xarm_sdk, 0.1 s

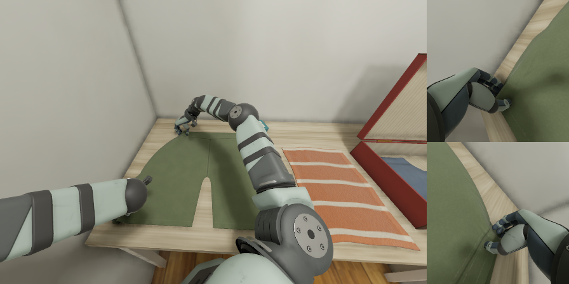R 665 -346 14, 0 2 -100, 81 59 1, 28, tips 12 17 104, 18 58 106, 3 58 105, -10 56 102. L 458 38 14, 1 0 -100, -82 -57 -1, 25, tips 12 -18 104, 18 -55 106, 4 -56 105, -10 -56 102. Base. Head -43 43. Camera 114 -58 512, 53 -50 -68, -68 -73 0
right.set_servo_cartesian([664.9, -345.7, 14.4, 179.4, -0.7, 126.2])
right.set_gripper_position(300)
right.move_thumb(12.2, 17.2, 104.4)
right.move_index(17.6, 58.1, 105.6)
right.move_middle(3.4, 58.4, 104.8)
right.move_ring(-10.3, 56.0, 102.3)
left.set_servo_cartesian([458.2, 38.5, 13.7, -179.5, -0.3, -55.4])
left.set_gripper_position(266)
left.move_thumb(12.4, -17.7, 104.3)
left.move_index(17.7, -55.0, 105.8)
left.move_middle(3.6, -56.2, 105.3)
left.move_ring(-10.3, -56.3, 102.2)
base.move(0.0, 0.0, 0.0)
head.move(-43.1, 43.1)

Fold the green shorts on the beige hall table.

right.set_servo_cartesian([661.9, -348.3, 11.2, 179.7, -0.8, 126.0])
right.set_gripper_position(215)
right.move_thumb(12.2, 21.7, 104.4)
right.move_index(17.6, 52.0, 105.6)
right.move_middle(3.4, 54.4, 105.3)
right.move_ring(-10.3, 51.0, 102.3)
left.set_servo_cartesian([455.7, 37.0, 12.1, -179.5, -0.1, -55.5])
left.set_gripper_position(168)
left.move_thumb(12.5, -22.1, 104.4)
left.move_index(17.7, -47.9, 105.4)
left.move_middle(3.6, -51.2, 105.3)
left.move_ring(-10.3, -51.3, 102.2)
head.move(-42.9, 43.1)
